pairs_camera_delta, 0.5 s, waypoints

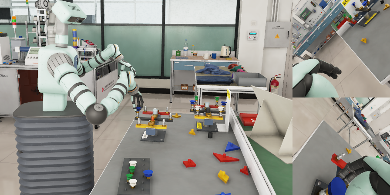R -45 58 1631, 8 97 22, 47 -24 85, 25, tips 12 18 104, 20 56 105, 5 54 104. L -133 -148 2119, -1 97 23, -100 -2 4, 81, tips 13 10 103, 18 -89 104, 3 -90 105. Base. Camera 1382, 1 -97 -23

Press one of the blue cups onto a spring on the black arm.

R: position x=+5 y=-20 z=-55 rotation rx=+0.2 ry=+3.8 rz=+1.4 grip=+47 thumb thumb_x=+0 thumb_y=-20 thumb_z=+0 index index_x=+0 index_y=+25 index_z=+0 middle middle_x=+1 middle_y=+27 middle_z=+0 | L: position x=+0 y=+0 z=+0 | base forward=+0 left=+0 turn_left=+0.0
